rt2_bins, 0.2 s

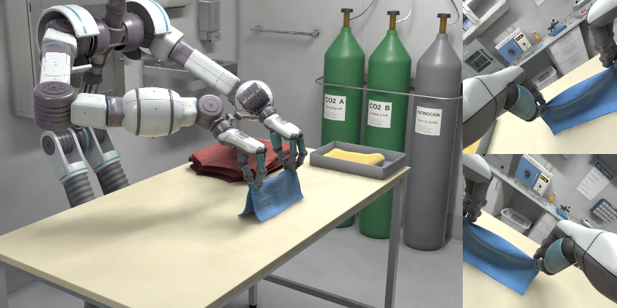R 860 -197 117, 21 -1 -98, 98 0 21, 0, tips 22 43 154, 31 63 155, 6 63 154. L 861 5 116, 21 1 -98, -98 1 -21, 0, tips 22 -44 154, 29 -66 156, 6 -64 155. Base. Camera 1875 -1728 764, -56 78 -29, 81 58 0

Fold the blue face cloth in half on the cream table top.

0 135 126 136 128 118 127 255 128 128 128 128 128 128 128 128 128 135 125 136 128 118 128 255 128 128 128 128 128 128 128 128 128 128 128 128
